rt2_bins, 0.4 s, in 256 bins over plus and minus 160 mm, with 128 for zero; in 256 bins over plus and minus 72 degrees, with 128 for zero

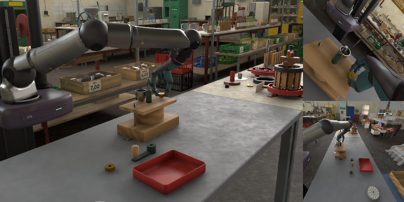R 425 383 131, 0 1 -100, -97 -22 0, 20, tips 16 29 124, 24 64 125, 6 65 125, -10 43 56, -22 42 51. Base. Camera 1155 -554 446, -62 74 -28, 77 64 -1

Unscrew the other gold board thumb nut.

0 128 128 129 128 128 95 181 129 105 135 129 139 131 128 142 133 128 128 128 128 128 128 128 128 128
